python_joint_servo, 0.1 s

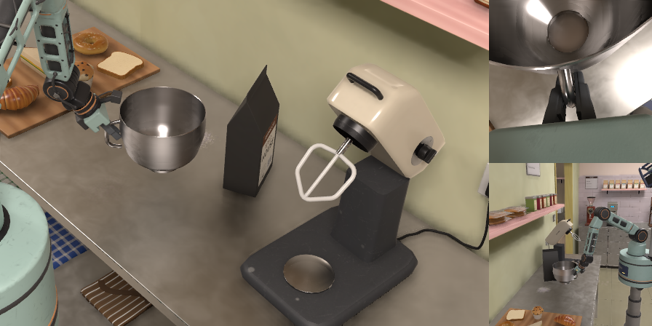R joints 1 55 5 110 81 -34 -26, 589 -90 154, 31 -49 -82, -85 -52 -1, 11. Torso joints 482. Camera -878 -709 1360, 76 15 -63, 25 -97 7
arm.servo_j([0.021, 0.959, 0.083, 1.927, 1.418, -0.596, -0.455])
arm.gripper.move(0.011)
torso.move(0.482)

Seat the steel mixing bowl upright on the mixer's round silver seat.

arm.servo_j([0.075, 0.897, 0.059, 2.095, 1.293, -0.616, -0.254])
arm.gripper.move(0.000)
